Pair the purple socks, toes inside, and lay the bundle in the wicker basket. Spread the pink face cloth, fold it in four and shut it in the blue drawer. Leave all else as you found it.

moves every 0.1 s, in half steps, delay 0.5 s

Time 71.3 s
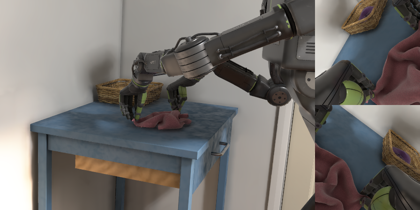C512 R525584639500600499412500548000t516534623i521549625m503547625r488547622l473549609e618563633 L491584601500600499544499410000t515461625i522448626m503451627r488453621l473451610e528524508

R518426496497472494500e463462567 L555426474494476497500
R520424496499470492500e469444584 L561424469493472495500
R520426496499470492500e472432588 L565426468493472495500
R520426496499470492500e476424585 L563426469493472495500
R520426496499468492500e479418579 L565426468493472493500
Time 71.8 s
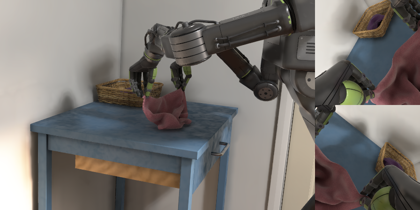C512 R528563638504600498406504534000t516535623i521549625m503547625r488547622l473549609e608559644 L500563596502600497556496417000t514461625i522448626m503451627r488453621l473451610e524515502

R519428494499468492500e484412570 L567428468495472493500
R519432494499468490500e493408563 L569432466495470491500e492448515
R521438494499466490500e502406554 L573438466495468491500e491420513
R523442491499464492500e509408545 L575444465495468491500e495400513
R521456492499468492500e512426533 L565456468495474493500e499408510
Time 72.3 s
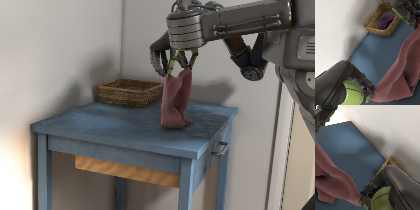C512 R533542638511599500401511505000t516535623i521549625m503546625r488547622l473549609e600541666 L517543588508599493576489435000t514461625i522449626m503451627r488453621l473451610e521506500

R515468494501478494500e506448519 L548468476495480493500e505428507
R508482497502488496500e503474508 L526482485495488494500e506456503
Re500494502 L511494491
L503500494
hold
